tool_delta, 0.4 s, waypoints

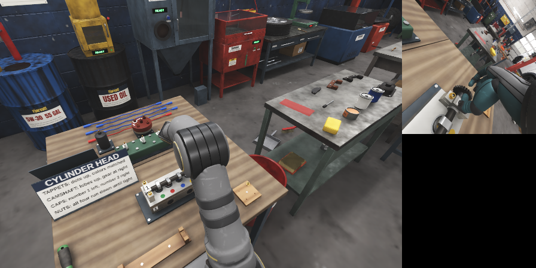R -22 609 566, 0 100 0, 82 0 57, 12, tips 15 22 90, 15 57 92, 6 37 62. Base. Camera 754, 0 65 76, 100 0 0

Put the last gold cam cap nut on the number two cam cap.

R446551495500500445501t500500500i500500500m500500500 B500500500
